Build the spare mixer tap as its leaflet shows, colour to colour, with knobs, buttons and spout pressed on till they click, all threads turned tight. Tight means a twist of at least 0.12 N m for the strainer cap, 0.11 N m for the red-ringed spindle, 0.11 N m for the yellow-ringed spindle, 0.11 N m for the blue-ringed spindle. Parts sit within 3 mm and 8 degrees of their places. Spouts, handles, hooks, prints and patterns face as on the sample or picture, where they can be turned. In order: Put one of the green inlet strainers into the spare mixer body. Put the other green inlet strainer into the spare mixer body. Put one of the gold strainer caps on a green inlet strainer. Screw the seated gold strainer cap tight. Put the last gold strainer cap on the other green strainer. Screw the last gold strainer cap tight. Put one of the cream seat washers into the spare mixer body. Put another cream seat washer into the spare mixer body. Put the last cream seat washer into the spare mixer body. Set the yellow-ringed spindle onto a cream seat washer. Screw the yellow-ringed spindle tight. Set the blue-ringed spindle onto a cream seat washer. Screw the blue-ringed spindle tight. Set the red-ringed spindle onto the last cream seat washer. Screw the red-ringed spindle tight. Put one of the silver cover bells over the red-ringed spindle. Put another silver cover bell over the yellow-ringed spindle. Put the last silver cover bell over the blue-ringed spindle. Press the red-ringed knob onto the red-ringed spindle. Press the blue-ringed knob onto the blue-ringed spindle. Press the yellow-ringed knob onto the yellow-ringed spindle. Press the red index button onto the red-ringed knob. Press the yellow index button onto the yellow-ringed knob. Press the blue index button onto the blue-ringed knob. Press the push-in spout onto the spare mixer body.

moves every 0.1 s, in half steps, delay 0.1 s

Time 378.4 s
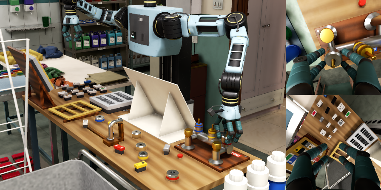C517 R400578768500600500597500475027t519478631i519522631m481522631r481478631e441555824 L579642570499600500464500593040t519528631i519472631m481472631r481528631e596545632

L500482500
L498466502
L496450502500502500500
L488434504500508500500e507478519
L472426506500516500500t500503500i500498500m500498500r500502500e507480521
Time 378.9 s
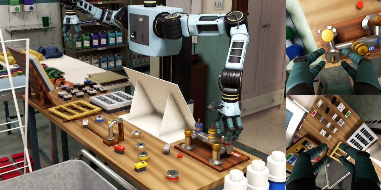C517 R400578768500600500597500475027t519478631i519522631m481522631r481478631e441555824 L579638570499600500464500593041t519528631i519471631m481471631r481529631e596542634

L449430511500528500500e504482516
L425444516500538498500e498484502
L402468521502546500500e492490485
L384490525502550500500e488496473
L375508528502552500500e483502460
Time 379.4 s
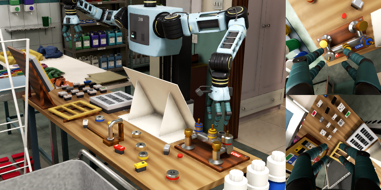C517 R400578768500600500597500475027t519478631i519522631m481522631r481478631e441555824 L567623573500600500485500599045t519531631i519470631m481470631r481530631e597538636

L371518531500552500500e477510450
L371526535500552502500
L374534537500552502500
L380544542500552502500
L385554543500552502500
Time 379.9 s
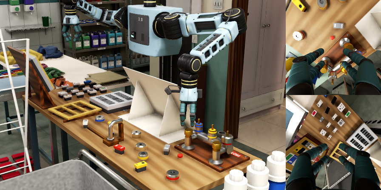C517 R400578768500600500597500475027t519478631i519522631m481522631r481478631e441555824 L542627578501600500520500598045t519531631i519470631m481470631r481530631e591540625

L389562547500552502500
L389566547500552502500
L391566548500552502500
L393566548500552502500
L403560545500548502500
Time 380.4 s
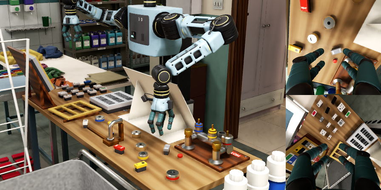C517 R400578768500600500597500475027t519478631i519522631m481522631r481478631e441555824 L515641588501600500559500581045t519531631i519470631m481470631r481530631e577546608

L416552539500542502500
L437538530500530502500
L458526520500520502500
L479514511500512500500
hold
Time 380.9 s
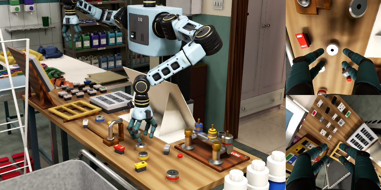C517 R400578768501600500597499475027t519478631i519522631m481522631r481478631e441555824 L498651596500600500579500561045t519531631i519470631m481470631r481530631e561554599

hold
hold
hold
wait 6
L502512500
L502524502
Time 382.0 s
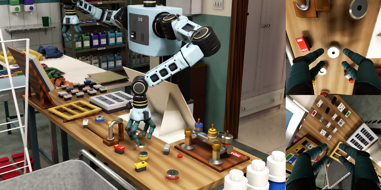C517 R400578768501600500597499475027t519478631i519522631m481522631r481478631e441555824 L496652596500600500581499558045t519531631i519470631m481470631r481530631e560555598

L504542501
L502548502498498502500
L502542500
L502530500
hold
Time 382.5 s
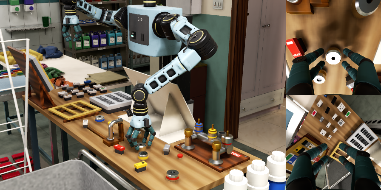C517 R400578768501600500597499475027t519478631i519522631m481522631r481478631e441555824 L496661596500600500581500559045t519531631i519470631m481470631r481530631e556557597

L502506502
hold
Lt500494500i500506500m500506500r500495501
Lt500488500i500512500m500512500r500489501
Lt500488500i500512500m500512500r500488500
Lt500498499i500504499m500505499r500496499
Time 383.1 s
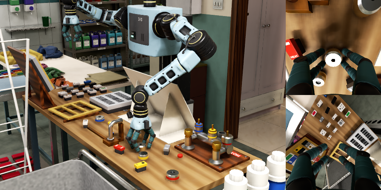C517 R400578768501600500597499475027t519478631i519522631m481522631r481478631e441555824 L496662596500600500581500559036t519526631i519474631m481474631r481527631e555558597

Lt500495498i500510497m500510497r500491497
Lt500490496i500516494m500516494r500485494
Lt500490498i500514496m500513496r500486496
L502496502t500492498i500512496
L502492502r500488496
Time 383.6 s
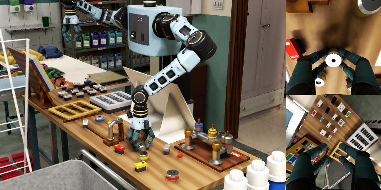C517 R400578768501600500597499475027t519478631i519522631m481522631r481478631e441555824 L496662596500600500581500559024t519520630i519480631m481480631r481521630e555558597

L502482500
L502470500
L502458500
L500450502
L500454502
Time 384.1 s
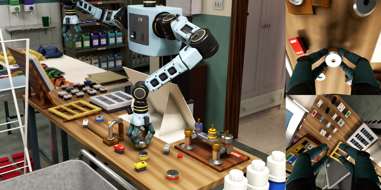C517 R400578768501600500597499475027t519478631i519522631m481522631r481478631e441555824 L496657596500600500581501559024t519520630i519480631m481480631r481521631e558556598

L502464502t499491497i500514495m500514495r500486495
L502478500t499490496i500516494m500516494r500484494
Lt499493498i500512496m500512496r500488496
hold
hold
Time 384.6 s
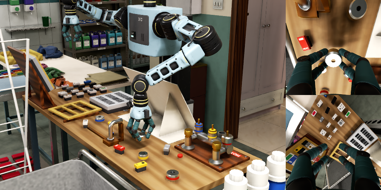C517 R400578768501600500597499475027t519478631i519522631m481522631r481478631e441555824 L496651596500600500581501559024t519520630i519480631m481480631r481520630e561554599

L510494499500494500500
L521488493500486500500
L540476485500474500500
L559466476500462500500
Re500500498 L579456470500448500500e574470541
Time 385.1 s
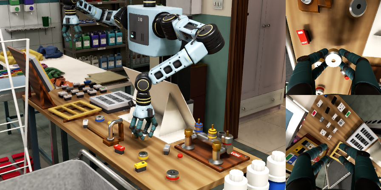C517 R400578768501600500597499475027t519478631i519522631m481522631r481478631e441555824 L500648595500600500575500567025t519520630i519480631m481480631r481521630e564552600

L594448464502438500500
L602444463502432500500t500491497i500514495m500514495r500487496
L608442462502430500500t500490497i500516494m500516494r500485495
L608442466500428498500t500488496i500518493m500518493r500483494
L611446471500428498500
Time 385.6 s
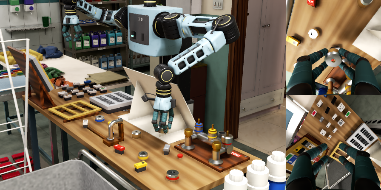C517 R400578768500600500597499475027t519478631i519522631m481522631r481478631e441555824 L521637587499600500536500593024t519520630i519480630m481480631r481521630e581545612

L617450483500428498500e561472585
L620452488500428498500e558476591
L621456496500428498500
L619464503500430498500
L614476507500434500500
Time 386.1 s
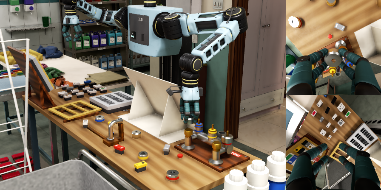C517 R400578768500600500597500475027t519478631i519522631m481522631r481478631e441555824 L546626583500600500482500598024t519520630i519480630m481481630r481521630e594539630

L606490510500438500500e523486570
L586506511500448500500e514494549
L566518512502460498500e510500533
L541522507500474498500
L523520505500486498500
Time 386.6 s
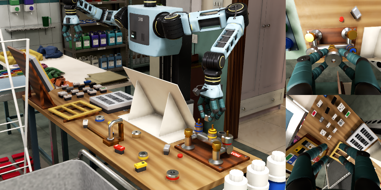C517 R400578768500600500597500475027t519478631i519522631m481522631r481478631e441555824 L566626586499600500445499583024t519520630i519480630m481481630r481521630e599536644

hold
hold
hold
L500500500
hold
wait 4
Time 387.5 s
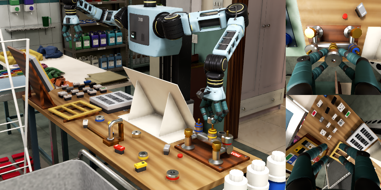C517 R400578768500600500597500475027t519478631i519522631m481522631r481478631e441555824 L568628586500600500441500581024t519520630i519480630m481481630r481521630e599536645

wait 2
L500504500
L498510500
L498524500e493496481
L500536500e490490473
L502542500e490494471
L500540500
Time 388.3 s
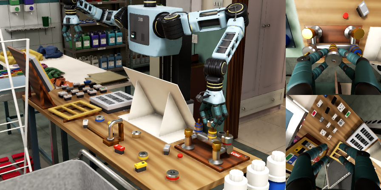C517 R400578768500600500597500475027t519478631i519522631m481522631r481478631e441555824 L567633586500600500441500581024t519520630i519480630m481481630r481521630e598536642

L500534500
L500526502
L500522502
L500518502
L500516500
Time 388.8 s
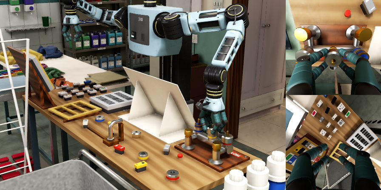C517 R400578768500600500597500475027t519478631i519522631m481522631r481478631e441555824 L567640586500600500441500581024t519520630i519480630m481481630r481521630e597537638

L500510500
L500506500
hold
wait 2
Lt499492498i500514496m500513496r500487496
Lt500497499i500505499m500504499r500496499
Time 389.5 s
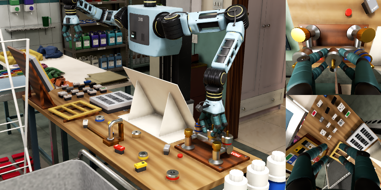C517 R400578768500600500597500475027t519478631i519522631m481522631r481478631e441555824 L567642586500600500441500581024t519520630i519480630m481481630r481521630e597538637

Lt500501500i500499500m500499500r500501500
Lt500503500i500497500m500497500r500503500
Lt500505500i500495500m500495500r500505500
Lt500507500i500494500m500493500r500506500
hold
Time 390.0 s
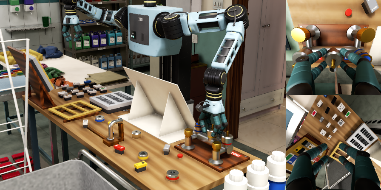C517 R400578768500600500597500475027t519478631i519522631m481522631r481478631e441555824 L567641586500600500441500581030t519523630i519477631m481477631r481524631e597538637

hold
L500498500
L500492500
L500482500
L500466502
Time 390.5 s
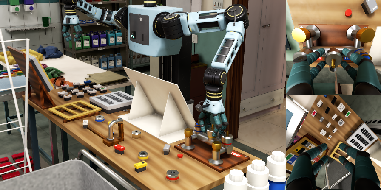C517 R400578768500600500597500475027t519478631i519522631m481522631r481478631e441555824 L567641586500600500441500581040t519529630i519472631m481472631r481528631e597537637

L496450501
L488434498e505482526
L471428496t499502500i500497500m500498500r500502500e502484518
L447434493e498490500
L423448494e491494479
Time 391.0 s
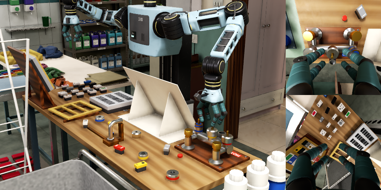C517 R400578768500600500597500475027t519478631i519522631m481522631r481478631e441555824 L564629585500600500442500581042t519529630i519471631m481471631r481529631e598534641

L396470493e484504454
L380492495e475516433
L369506499
L366514505
L367518513
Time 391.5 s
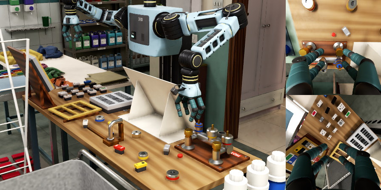C517 R400578768500600500597500475027t519478631i519522631m481522631r481478631e441555824 L544624584501600500441500581045t518530630i519470631m481470631r481530631e594535631

L370522527
L379526546
L389528563
L399530580
L407532591
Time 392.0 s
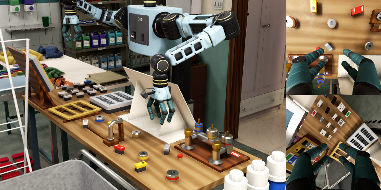C517 R400578768500600500597500475027t519478631i519522631m481522631r481478631e441555824 L514630592501600500441501581045t518530630i519469631m481470631r481530631e581541613

L418536599
L427540604
L443544602500510502500
L458546596502522502500
L474546582502546502500
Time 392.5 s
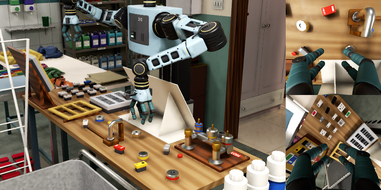C517 R400578768500600500597500475027t519478631i519522631m481522631r481478631e441555824 L497639613501600500444501583045t518531630i519469631m481470631r481530631e566550601

L484544567502570502500
L490538548500596502500
L492530533500616502500e466518490
L493526523500630502500
L492524517500632500500
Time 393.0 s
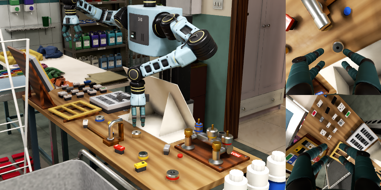C517 R400578768500600500597500475027t519478631i519522631m481522631r481478631e441555824 L493647625500600500503500600045t518531630i519469631m481470631r481530631e556558597

L492524515500624500500
L492520515500608500500
L495514511500582500500
L497510506500556500500
L501504504500530500500
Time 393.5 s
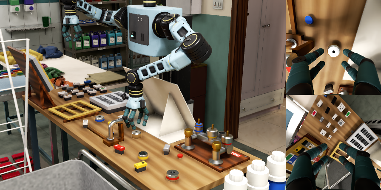C517 R400578768501600500597499475027t519478631i519522631m481522631r481478631e441555824 L491652628500600500575500566045t518531630i519469631m481470631r481530631e551560596

hold
hold
L502500500
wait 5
L504500501
hold
hold
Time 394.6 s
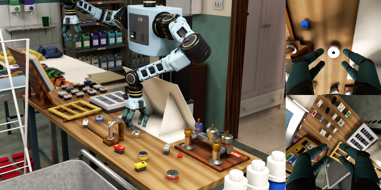C517 R400578768501600500597499475027t519478631i519522631m481522631r481478631e441555824 L491652629500600500581500559045t518531630i519469631m481470631r481530631e550561596

hold
L502510500
L502524500500502502500
L502542502
L502550502
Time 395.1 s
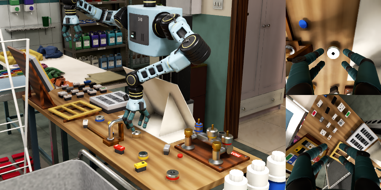C517 R400578768501600500597499475027t519478631i519522631m481522631r481478631e441555824 L491655629500600500581500559045t518531630i519469631m481470631r481530631e550562596

L502544502
L502530500500500500500
hold
hold
hold
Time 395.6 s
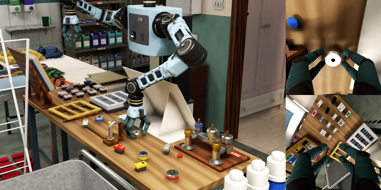C517 R400578768501600500597499475027t519478631i519522631m481522631r481478631e441555824 L491662629500600500581500558045t518531630i519469631m481470631r481530631e547565596

L502500500t500495500i500506500m500506500r500495500
Lt500489500i500512500m500512500r500489500
Lr500489500
Lt500499500i500502500m500502500r500498500
Lt500496499i500508498m500508498r500492498
Lt500492497i500515495m500515495r500485495
Lt500488496i500519493m500519493r500481493
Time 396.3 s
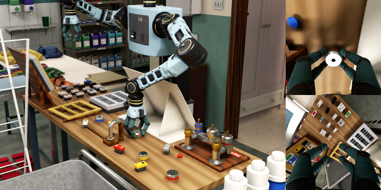C517 R400578768501600500597499475027t519478631i519522631m481522631r481478631e441555824 L491662629500600500581500558027t518522630i519479631m481479631r481522631e547565596

L502498502
L502494502
L502482502
L502470500
L502458500
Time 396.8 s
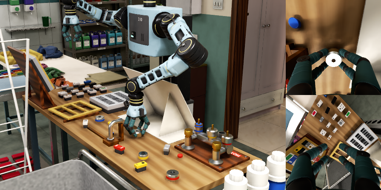C517 R400578768501600500597499475027t519478631i519522631m481522631r481478631e441555824 L492661629500600500581500558024t519520629i519480630m481481630r481520630e547565596

L502450500
L502454502
L502464502
L500480500
L502490500
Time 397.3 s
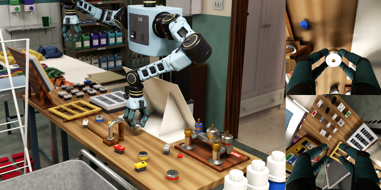C517 R400578768501600500597499475027t519478631i519522631m481522631r481478631e441555824 L492651629500600500581500558024t519520629i519480630m481481630r481520630e551561596

hold
hold
hold
L503492494500492500500
L506482483500484500500
L511466464500470500500
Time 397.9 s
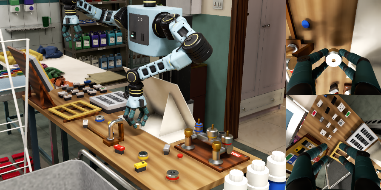C517 R400578768501600500597499475027t519478631i519522631m481522631r481478631e441555824 L492650628500600500580500560024t519520629i519480630m481481630r481520630e551560596

L517452447500456500500
L525436430500440500500
L534428417500430500500
L543426412500424500500
L553430408500422500500
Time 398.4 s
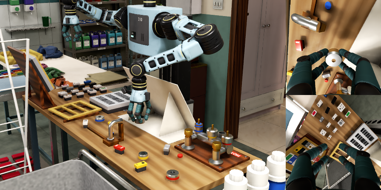C517 R400578768501600500597499475027t519478631i519522631m481522631r481478631e441555824 L496638615500600500551500586024t519520629i519480630m481481630r481520630e563552599

L565438409500420500500e581468552
L575444410500420498500
L584450418500420498500
L591454428500420498500
L601462440498422498500
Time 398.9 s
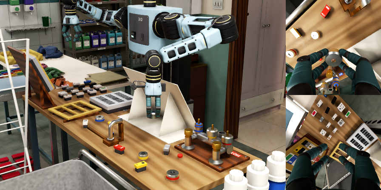C517 R400578768501600500597499475027t519478631i519522631m481522631r481478631e441555824 L509626597500600501500499600024t519520629i519480630m481481630r481520630e580545611

L609468452498426498500
L617478471498436498500e557480583
L621488488500448500500e554482590
L622498510500466500500e551480600
L618506527500480500500e541474600
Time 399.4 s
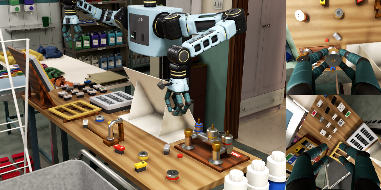C517 R400578768501600500597499475027t519478631i519522631m481522631r481478631e441555824 L532620588500600500449500586024t519520629i519480630m481481630r481520630e593540628

L604516543500490498500e530476593
L586524553e521478582
L560530557e510472559
L539530551e501466536
L521528536e493468509
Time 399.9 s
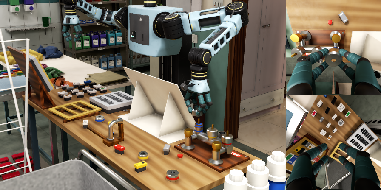C517 R400578768500600500597500475027t519478631i519522631m481522631r481478631e441555824 L554624596500600500441500581024t519520629i519480630m481481630r481520630e599535647

L509522521e494476497
L503514508e495486493
hold
hold
hold
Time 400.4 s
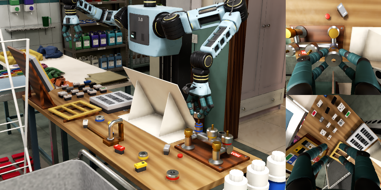C517 R400578768500600500597500475027t519478631i519522631m481522631r481478631e441555824 L556628601500600500441500581024t519520629i519480630m481481630r481520630e598530648

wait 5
L500500500
hold
hold
L500504500
L500512500e494490485
L500524500e488484469
L502536500e482480458
L500540500e480484452
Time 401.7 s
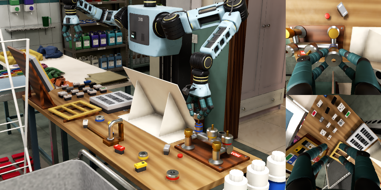C517 R400578768500600500597500475027t519478631i519522631m481522631r481478631e441555824 L556630601500600500441500581024t519520629i519480630m481481630r481520630e597529646

L500540500
L502534500
L502528500
L502522502
L500518500
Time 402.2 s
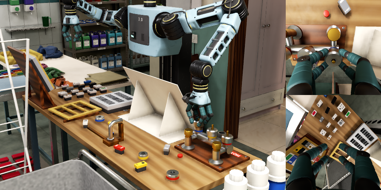C517 R400578768500600500597500475027t519478631i519522631m481522631r481478631e441555824 L556638601500600500441500581024t519520629i519480630m481481630r481520630e595528637

L500514500
L500510500
hold
hold
hold
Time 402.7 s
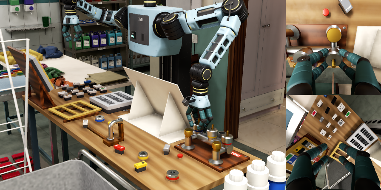C517 R400578768500600500597500475027t519478631i519522631m481522631r481478631e441555824 L556641601500600500441500581024t519520629i519480630m481481630r481520630e594529635

Lt500496499i500508497m500508497r500491497
Lt500499500i500501500m500500499r500501500
Lt500502500i500498500m500498500r500502500
Lt500504500i500496500m500496500r500504500
Lt500504500
Li500497500m500497500r500503500
Lt500501500i500497500m500496500
Lt500502500i500497500r500503500
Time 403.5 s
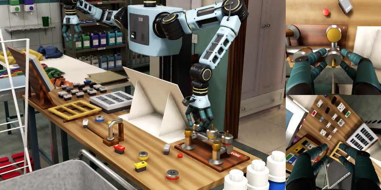C517 R400578768500600500597500475027t519478631i519522631m481522631r481478631e441555824 L556641601500600500441500581033t519525630i519476630m481476630r481525630e594529635

L500496500t500502501i500497501m500497501
L500488502t500502501m500498501r500502501
L500474500t500502501m500498501
L500460500500498500500i500499500
L501446494500486500500
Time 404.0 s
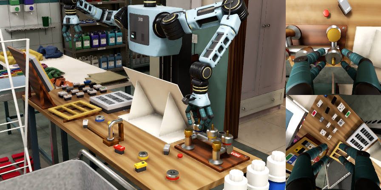C517 R400578768500600500597500475027t519478631i519522631m481522631r481478631e441555824 L556639601500600500441500581039t519528631i519472631m481472631r481528631e594528636

L498438486500468500500e507484535
L494438472500450500500t500504500i500495500m500496500r500504500
L490446453500436500500
L483460434500434500500i500496500m500496500r500504500
L473480417500444500500
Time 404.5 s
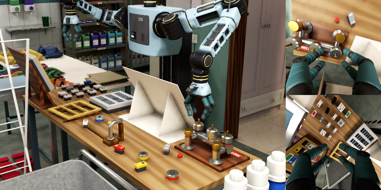C517 R400578768500600500597500475027t519478631i519522631m481522631r481478631e441555824 L555626596500600500420500560046t519531631i519469631m481469631r481531631e595525642

L461504404500462500500e480538422
L450528398e467552403
L444546392
L440558393
L438564393
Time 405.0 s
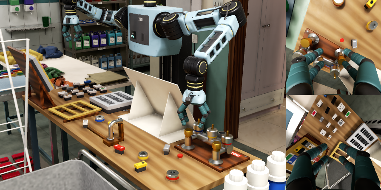C517 R400578768500600500597500475027t519478631i519522631m481522631r481478631e441555824 L546630575500600501409500541048t519532631i519468631m481468631r481532631e590533625

L438566393
L438566393
L440566393
L443562401
L448556410
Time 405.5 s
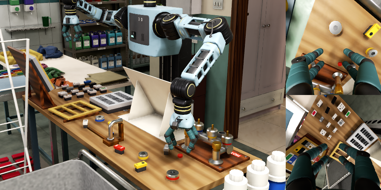C517 R400578768500600500597500475027t519478631i519522631m481522631r481478631e441555824 L534642553500600502409499540048t519532631i519468631m481468631r481532631e572547605

L458546427
L471534447
L484520468
L494510485
hold
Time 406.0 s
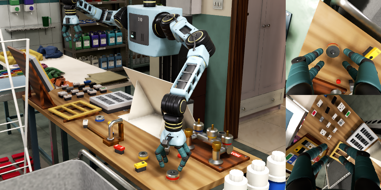C517 R400578768500600500597500475027t519478631i519522631m481522631r481478631e441555824 L525652538500600501409500541048t519532631i519468631m481468631r481532631e554558597

hold
hold
hold
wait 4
L502496504
hold
